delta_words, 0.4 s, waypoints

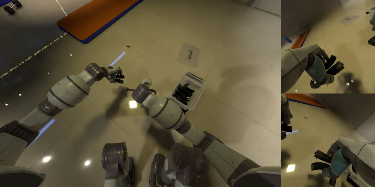R 34 686 298, 1 100 1, 40 -1 91, 51, tips 21 19 153, 29 90 155, 5 90 154. L -196 691 414, 0 100 0, -42 0 -91, 53, tips 21 -19 153, 30 -95 154, 6 -90 154. Base. Head 0 69. Camera 918, 0 93 36, 100 0 0

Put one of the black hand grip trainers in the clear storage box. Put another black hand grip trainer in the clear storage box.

R down 1 away 1 tipaway 0 close 15t501526495i500483496m500491498 L up 1 near 1 tipaway 0 close 15t501474496i500516497m500511497 B550470372 E501500
